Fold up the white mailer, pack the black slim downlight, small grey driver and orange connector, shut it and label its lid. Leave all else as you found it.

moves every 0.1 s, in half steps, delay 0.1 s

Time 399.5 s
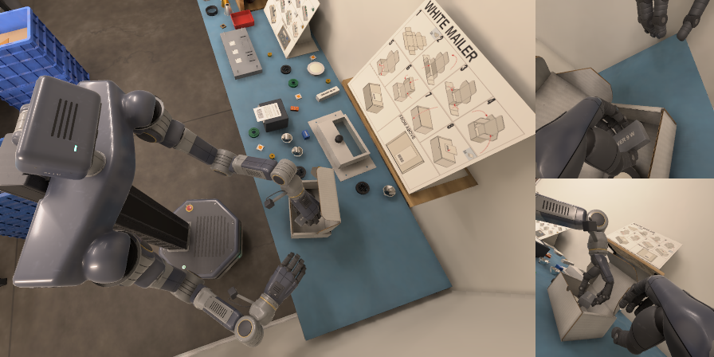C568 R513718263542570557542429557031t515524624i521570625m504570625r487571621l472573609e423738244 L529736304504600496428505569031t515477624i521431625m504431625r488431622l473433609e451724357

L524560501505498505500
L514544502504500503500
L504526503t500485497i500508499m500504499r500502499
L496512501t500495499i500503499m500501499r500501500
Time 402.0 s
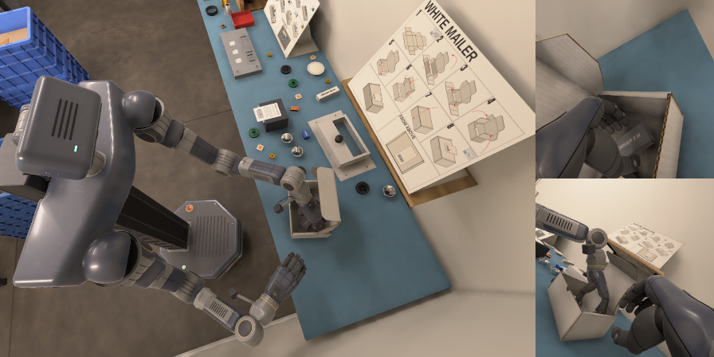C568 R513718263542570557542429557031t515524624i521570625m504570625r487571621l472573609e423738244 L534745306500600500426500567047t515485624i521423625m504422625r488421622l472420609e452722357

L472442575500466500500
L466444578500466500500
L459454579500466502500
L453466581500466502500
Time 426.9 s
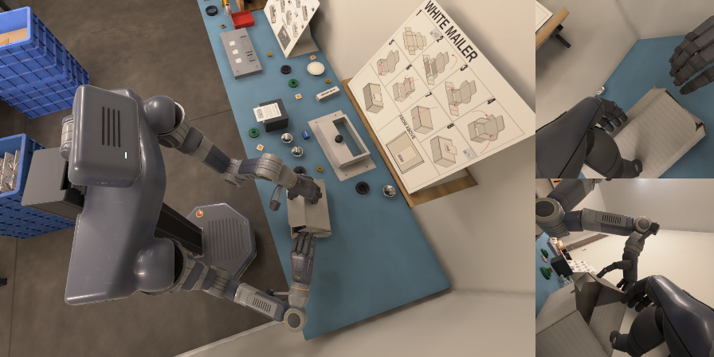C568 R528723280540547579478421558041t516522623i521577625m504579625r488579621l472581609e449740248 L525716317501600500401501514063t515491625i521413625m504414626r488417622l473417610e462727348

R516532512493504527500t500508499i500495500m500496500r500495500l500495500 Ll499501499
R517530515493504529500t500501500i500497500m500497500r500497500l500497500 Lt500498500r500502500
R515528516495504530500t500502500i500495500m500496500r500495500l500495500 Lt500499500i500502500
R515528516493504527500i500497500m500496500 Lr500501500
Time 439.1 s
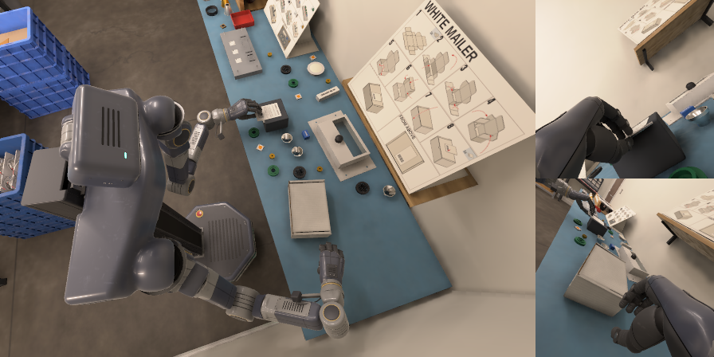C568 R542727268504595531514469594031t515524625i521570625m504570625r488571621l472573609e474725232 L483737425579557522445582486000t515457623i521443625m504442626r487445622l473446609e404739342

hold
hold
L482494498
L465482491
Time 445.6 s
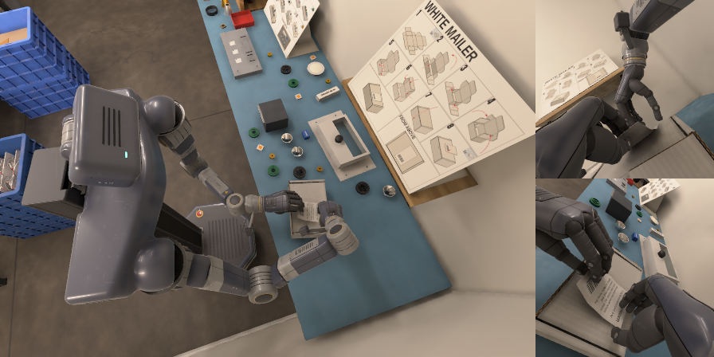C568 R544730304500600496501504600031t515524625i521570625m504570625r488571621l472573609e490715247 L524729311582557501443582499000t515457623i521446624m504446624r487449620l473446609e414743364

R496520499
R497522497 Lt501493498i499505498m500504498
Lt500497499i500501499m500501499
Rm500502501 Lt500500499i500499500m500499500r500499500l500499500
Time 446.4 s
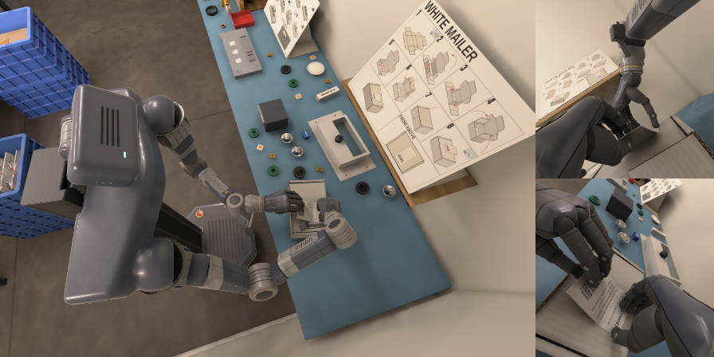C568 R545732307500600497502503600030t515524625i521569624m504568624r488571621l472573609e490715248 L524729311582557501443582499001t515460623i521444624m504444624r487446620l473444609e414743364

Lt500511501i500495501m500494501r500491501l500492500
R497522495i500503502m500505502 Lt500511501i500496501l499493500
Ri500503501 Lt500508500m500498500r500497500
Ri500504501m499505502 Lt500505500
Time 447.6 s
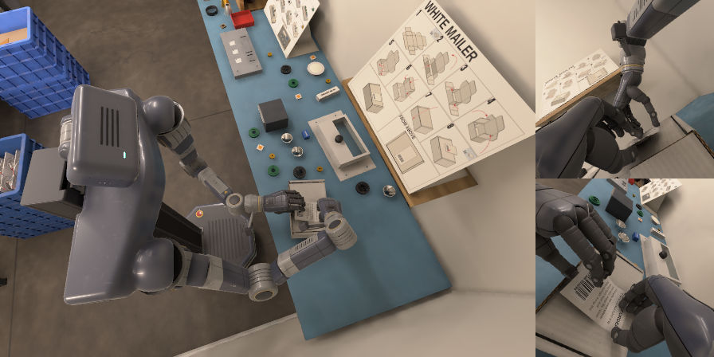C568 R545732307500600497501503600031t515524625i521569626m504570625r488571621l472573609e490715248 L523729311582557502443582499022t516472624i521436625m504436625r487435621l472433609e413743365

R497518495i499506501 L453492499
R499496496 L475476500
R498472493496502501500t500497500i500509500m500508502r500503500l500503500 L496460501499500504500t500496500i500503500m500504500r500504500l500504500
R491462471503512497500t500496499i500505499m501507500r500504500l500504500e494500476 L514468501498500516500t500495499i500502500m500501500
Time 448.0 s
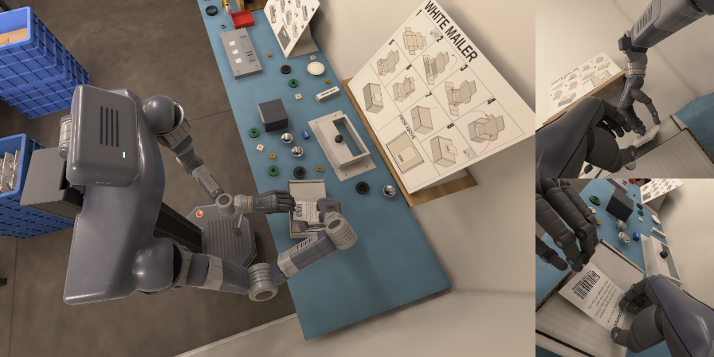C568 R545731306500600496502505600035t515524625i521574626m503573627r488571621l472573609e491714248 L515725311582557502443582499021t515471624i521436625m504436625r487435621l472433609e411742368

R483464444512522495500t500497500i500499500m501500499r500503500l500503500 L525488500497500528500t501482494i500509497m500504498
R478472433514526495500t500495500i500500499m500500499r500504500l500504500 L530498497498500533500t500495499i500502500m500501500
R480476431514528495500t500494500i500502500m500501499r500505500l500505500 L530502495498502534500t501487496i500507498m500504499
R481478434514528495500t500494500i500504500m500504499r500505500l500505500 L533504500496502534500t499508503i500497502m500500501
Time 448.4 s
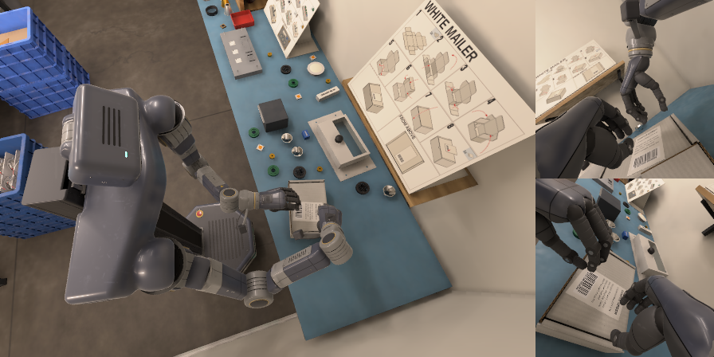C568 R542725297503600502515498599042t515519625i521576626m504576626r488575621l472577609e485719241 L519723310571571501429571497004t516459621i521442624m504439624r487438621l472437609e418743362

R481478436514528493500t500497500m500502500 L533504500496502534500t500498500i500501500m500501500
R481478436514528493500t500496500i500504500m500504500r500504500l501504500 L533502500498502534500t499510503i500496501m500499501
R481478436514526495500 L532502497498502534500
R482480438513526497500t500494500i500505500m500506500r500506500l500505500 L531504499496502534500
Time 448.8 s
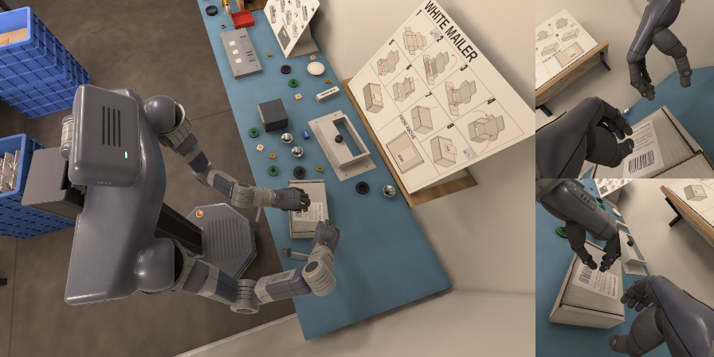C568 R538720282509599512536486592051t515514624i521580626m504580625r488581621l472583609e475726236 L526725310550587498413550497005t515461623i521442625m504440625r487439621l472437609e431741352

R484482447511524497500m500504500r500504500l500503500 L533504500496502534500
R489488468507514498500l500502500 L533502500496500534500
L533504500498500534500e566464459
L533504500498502534500
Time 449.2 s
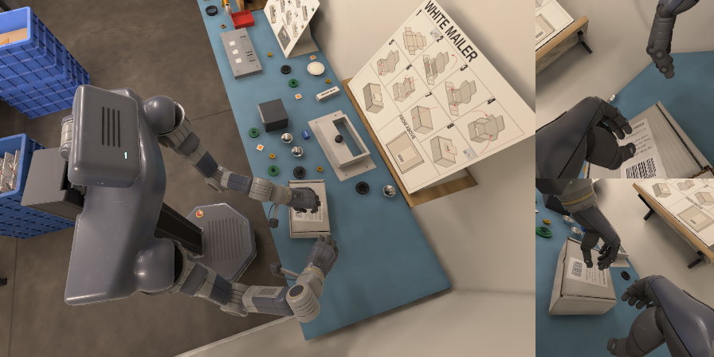C568 R536716271515597519550477584062t515508625i521585626m504585625r488586621l472588609e469730234 L534726309522597495402522497013t515467624i521439625m504440625r487439621l472437609e449733342

L533504500496502534500
L534504502496500534500
L531504501496500532500
L516502500497500520500
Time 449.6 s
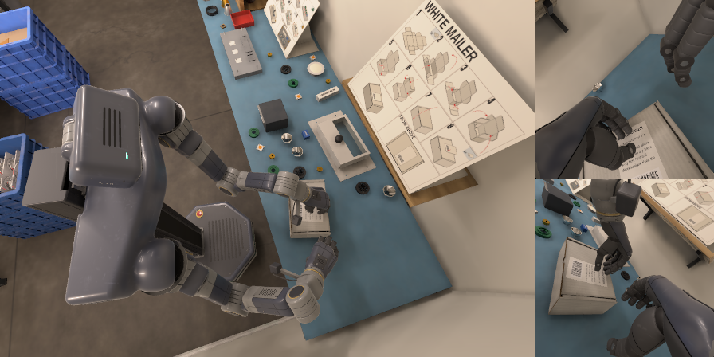C568 R536716271514597518550477584062t515508625i521585626m504585625r488586621l472588609e469730234 L540728309498600492400498498013t515467624i521439625m504440625r487439621l472437609e460726337

hold
hold
hold
hold
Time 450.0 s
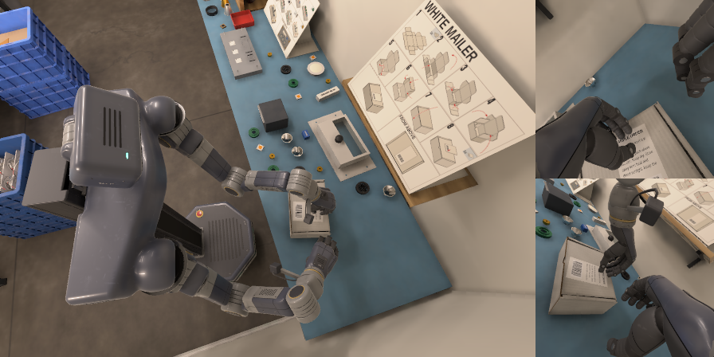C568 R536716271514597518550477584062t515508625i521585626m504585625r488586621l472588609e469730234 L542728309489599491401489498013t515467624i521439625m504440625r487439621l472437609e464722336

hold
hold
hold
L498500501
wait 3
L496508501
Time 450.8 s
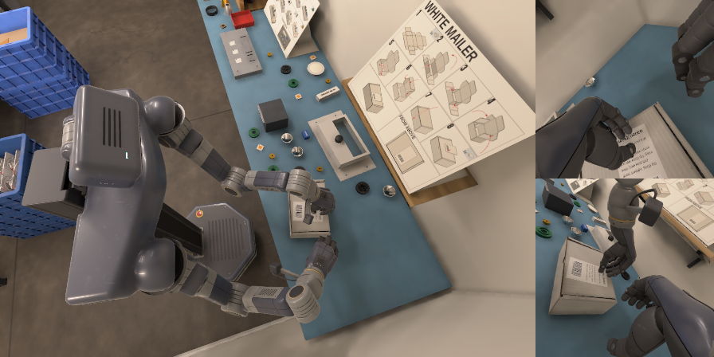C568 R536716271514597518550477584062t515508625i521585626m504585625r488586621l472588609e469730234 L542728308489599491401489498013t515467624i521439625m504440625r487439621l472437609e464722336

L492518500
L490522500
L488524499
L490522500
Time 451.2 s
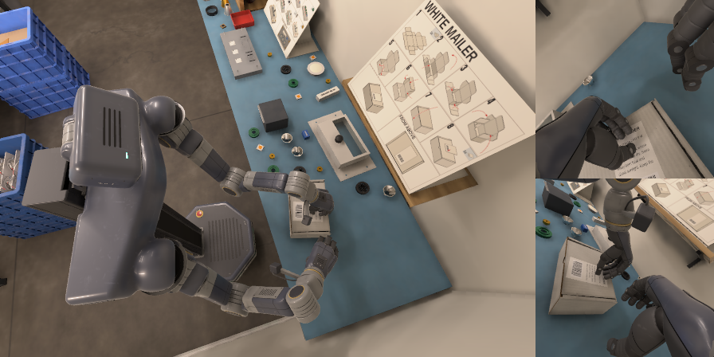C568 R536716271514597518550477584062t515508625i521585626m504585625r488586621l472588609e469730234 L541732308489599491401489498013t515467624i521439625m504440625r487439621l472437609e462724337

L488524499
L489524501491500502500m500498502
L489520503484500504500i500500501
L485498502488500505500m500497502
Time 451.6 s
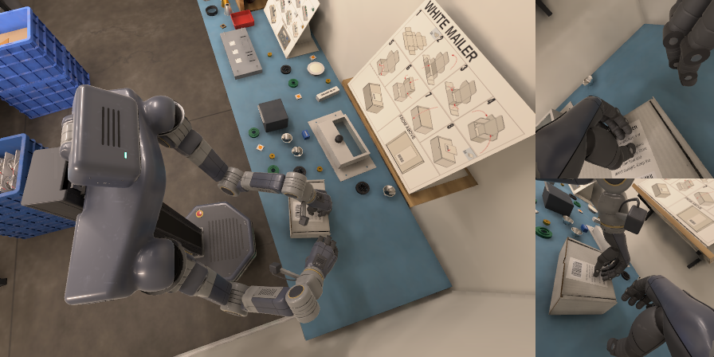C568 R536716271514597518549477584062t515508625i521585626m504585625r488586621l472588609e469730234 L540733308492599488400492497012t515467624i521440625m504441624r487439621l472437609e460726338

L475478500m500496503
L457476500r500500501
R496496501 L440488502m499500500
L456510502m500501499
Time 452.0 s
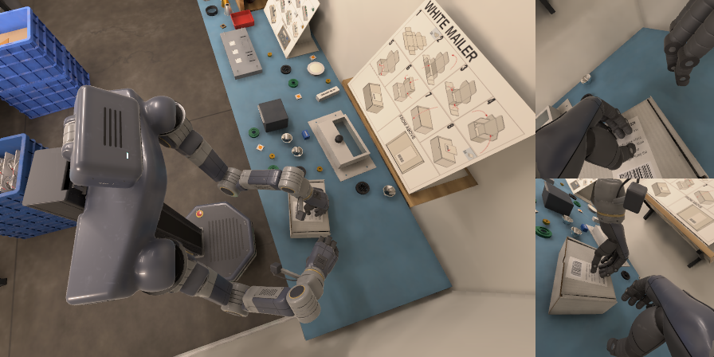C568 R536716271514597518550477584062t515508625i521585626m504585625r488586621l472588609e469730234 L533730308490598483401490498014t515467624i521439626m504438626r487438622l472437609e456728338

L483522502
L498528501
L500528500
L498526500510500502500
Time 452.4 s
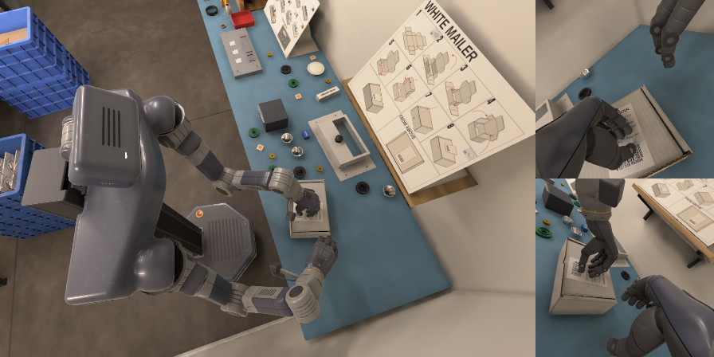C568 R536716271514597518550477584062t515508625i521585626m504585625r488586621l472588609e469730234 L530733308491598483400491498012t515468624i521440626m504441624r488441621l472437609e453730339

L494520499517502504500r500497501
L488500499r500496501
L479478501505502505500i500498500m499496502
L457476500i500499500m499497502r500499500
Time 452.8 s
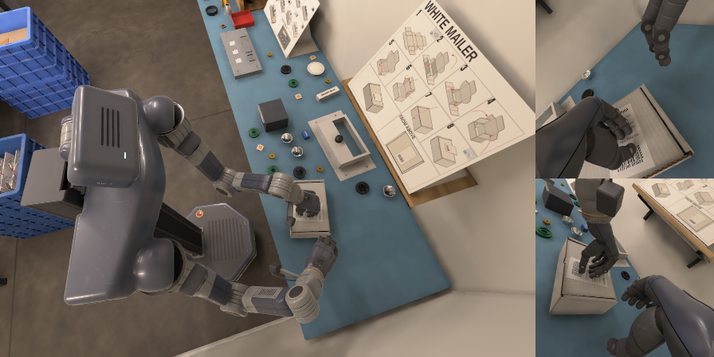C568 R536716271514597518550477584062t515508625i521585626m504585625r488586621l472588609e469730234 L529733308491599491400491498013t515468624i521439625m504440625r488439622l472437609e454729338

L440488500m500499500r500501500
L454510501i500501500m500501499
L484522500i500501500
L498528500m500501500
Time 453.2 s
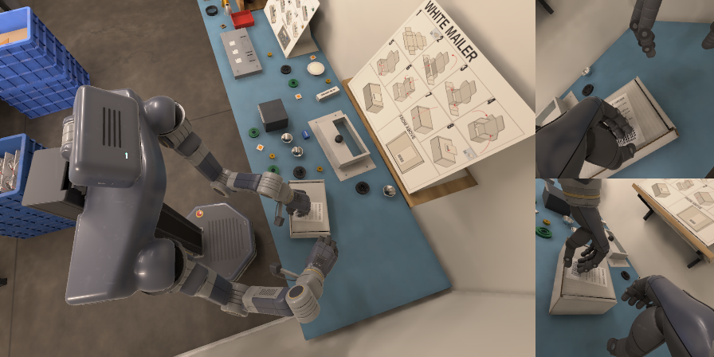C568 R536716271514597518549477584062t515508625i521585626m504585625r488586621l472588609e469730234 L520731308490599491401490498014t515468624i521439625m504438625r488438622l472437609e451732339

L500528502498500501500
L497522503491498502500
L497522505485498502500i500497501
L497522505487498503500m500497502
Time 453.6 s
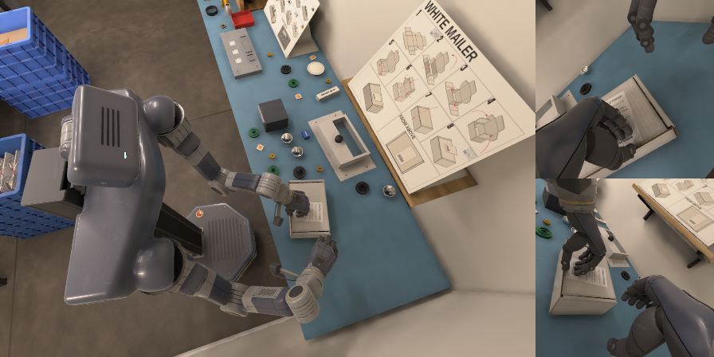C568 R535716271514597518549477584062t515508625i521585626m504585625r488586621l472588609e469730234 L520733307491599488400491498012t515468624i521441625m504441624r488439621l472437609e449733340

L495522503t501498500
Lm501495503r500498501
Lm501494504r499498502
L494518501t501497500r499498502
L494496501m500493504
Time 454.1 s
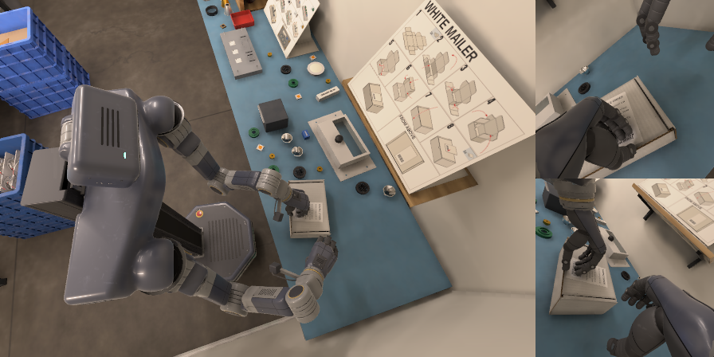C568 R536716271514597518550477584062t515508625i521585626m504585625r488586621l472588609e469730234 L521733308492598483400492498012t515468625i521439625m505442624r488440621l472437609e448734341

L492474508499500504500t500503499i500494500m500488503r499493502l500496500
L486470542500502498500t500505500i500496500m499488502
L474482580504502493500t500504500i500499500m499498499r500498499l500498500
L469494600507502489500t500505500i500497500m500500498r501497499l500496500
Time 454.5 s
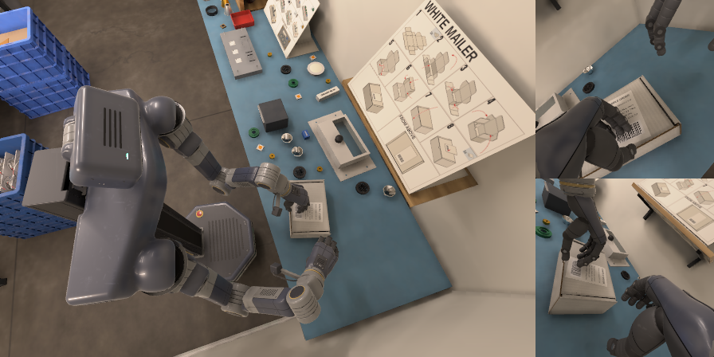C568 R536716271514597518550477584062t515508625i521585626m504585625r488586621l472588609e469730234 L518729313492598484400491498022t515470624i521435626m504430627r487434623l472433609e449733341

L472496604507502489500t500505500l500496500
L477500601506502491500t500506500i500495500m500497499r500495500l500494500
L481504600508502492500r500497500
L482512599508502492500t500505500i500495500m500496500r500495500l500495500
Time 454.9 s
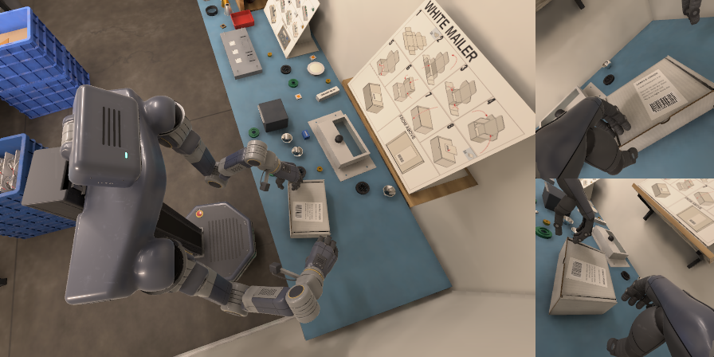C568 R536716271514597518550477584062t515508625i521585626m504585625r488586621l472588609e469730234 L513729336499599489400499500030t515476624i521431626m504430625r487430622l472428609e442738350

L480520598506502491500r500497500
L476526595507502489500t500504500i500496500m500496500r500496500l500496500
L469530593507500489500
L461526591506500491500
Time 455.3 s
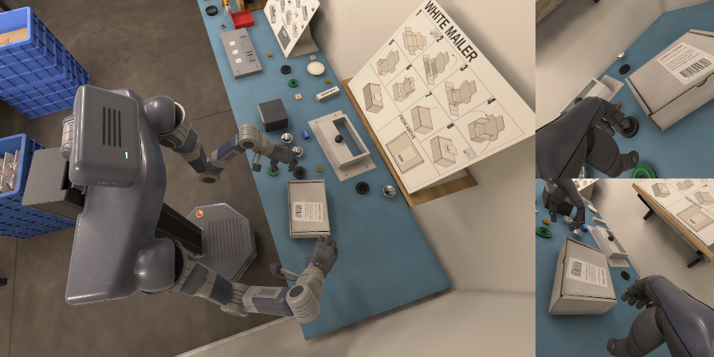C568 R536716271514597518550477584062t515508625i521585626m504585625r488586621l472588609e469730234 L509733357507600494400507501039t515480624i521426626m504426625r487425622l473423609e432741356

L456520588506502491500
L454514577506502491500
L457508564506500493500
L474502537
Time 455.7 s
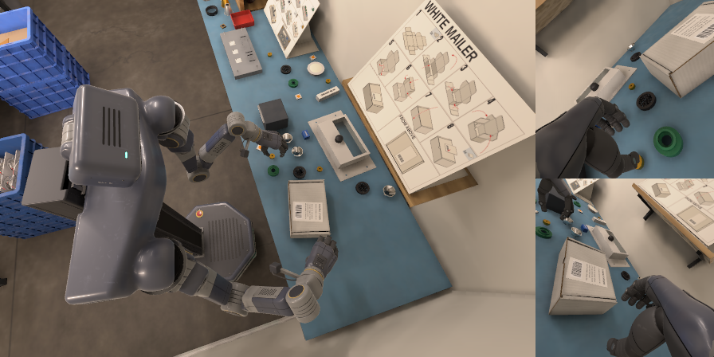C568 R536716271514597518550477584062t515508625i521585626m504585625r488586621l472588609e469730234 L499738377514599499401514502041t515481624i521425626m504425625r487424622l473422609e415743359

L491500512
hold
hold
hold
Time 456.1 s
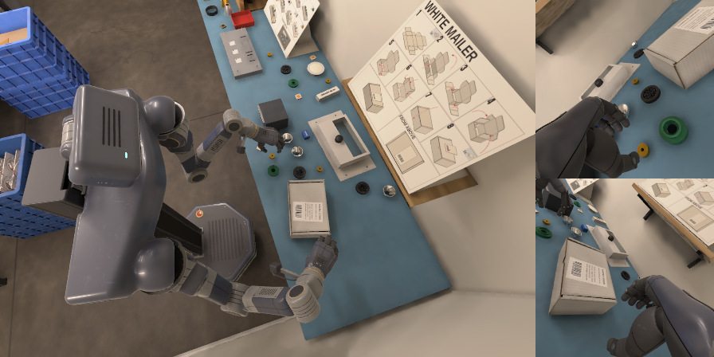C568 R536716271514597518550477584062t515508625i521585626m504585625r488586621l472588609e469730234 L498738379514599500401514502041t515481624i521425626m504425625r487424622l473422609e415743359

hold
L500522502501500506500
L501544502501500515500
L501552502502500519500
L503550503502500517500
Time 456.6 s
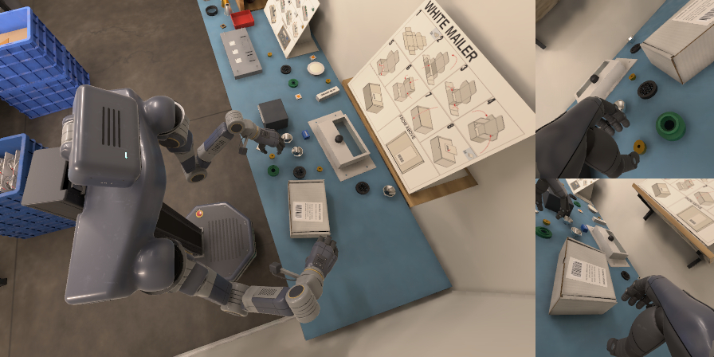C568 R536716271514597518550477584062t515508625i521585626m504585625r488586621l472588609e469730234 L498743379508600500400508502041t515481624i521425626m504425625r487424622l473422609e415743359

L501542502500500510500
L498532501
L498518500
hold
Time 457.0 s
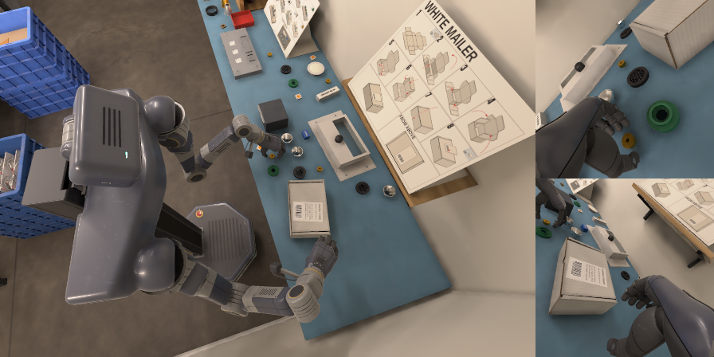C568 R536716271514597518550477584062t515508625i521585626m504585625r488586621l472588609e469730234 L498752379500600500400500502041t515481624i521425626m504425625r487424622l473422609e413743359

L498500500
Li500499500
Lt500495500i500505500m500504500r500505500l500505500
Lm500505500l500506500
Lt500495500i500506500m500505500r500505500l500506500
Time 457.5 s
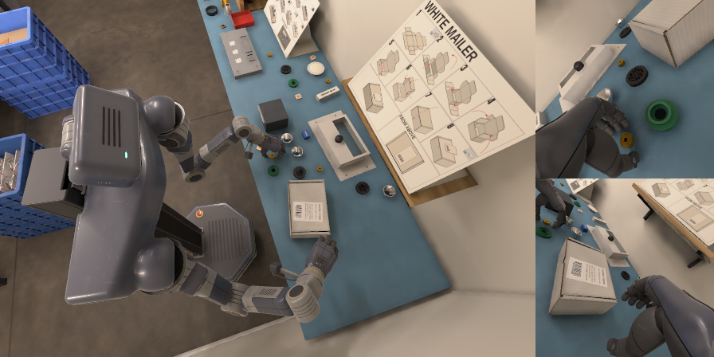C568 R536716271514597518550477584062t515508625i521585626m504585625r488586621l472588609e469730234 L498753379500600500400500502037t515479624i521427626m504427625r487427622l473425609e413743359

Lt500496500i500506500m500505500r500505500l500505500
Lt500496500i500506500m500505500r500505500l500505500
Lt500496500i500507500m500505500r500505500l500505500
Lt500496500i500507499m500505500r500505500l500505500
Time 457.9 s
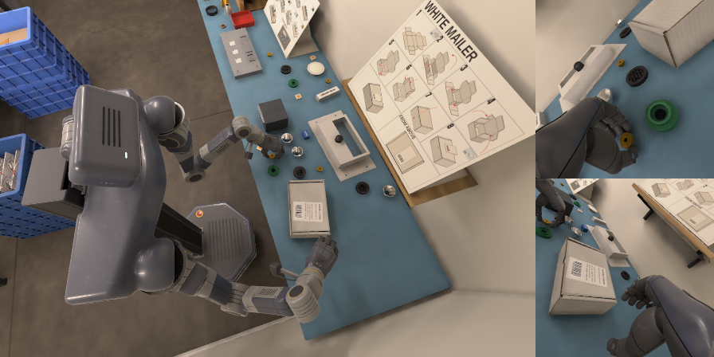C568 R536716271514597518550477584062t515508625i521585626m504585625r488586621l472588609e469730234 L498752379500600500400500502025t515474624i521434626m504434625r487433622l473432609e413743359

Lt500496500i500507499m500505500r500505500l500505500
Lt500496500i500506500m500505500r500506500l500505500
Lt500499500i500501500m500500499r500506500l500505500
Lt500494498i500502498m500500499
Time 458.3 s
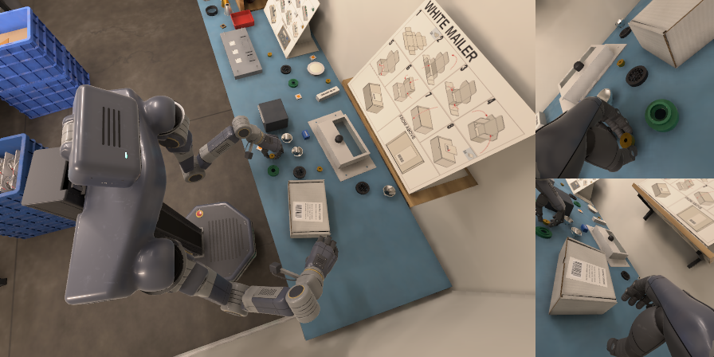C568 R536716271514597518550477584062t515508625i521585626m504585625r488586621l472588609e469730234 L498752379500600500400500502018t515472625i521439626m504438626r487440622l473438609e413743359

Lt501489497i500504498m500501499
Lt501488496i500506498m500503499
Lt501490497
Li499507498m500504499l500501500
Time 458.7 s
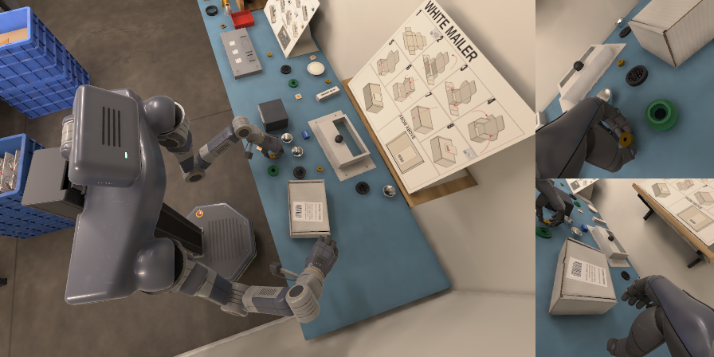C568 R536716271514597518550477584062t515508625i521585626m504585625r488586621l472588609e469730234 L498753379500600500400500502017t516469624i521439625m504437625r487443622l473441609e413743359

Lt500491498
hold
L498498501
L498480501
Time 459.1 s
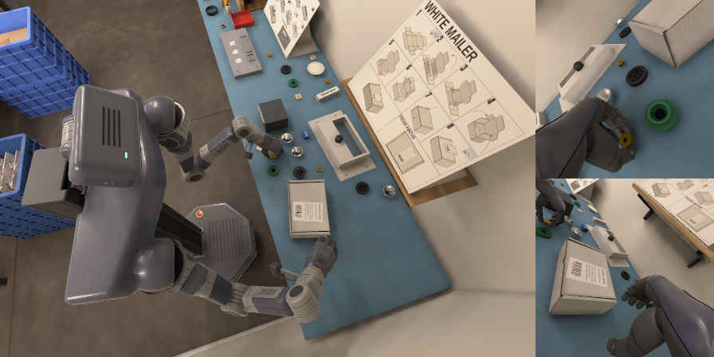C568 R536716271514597518550477584062t515508625i521585626m504585625r488586621l472588609e469730234 L498753379500600500400500502017t515470624i521439625m504437625r487443622l473442609e413743359

L503462497
L530454472
L555454446t500492498i500505499
L565454430t500493499i500504499
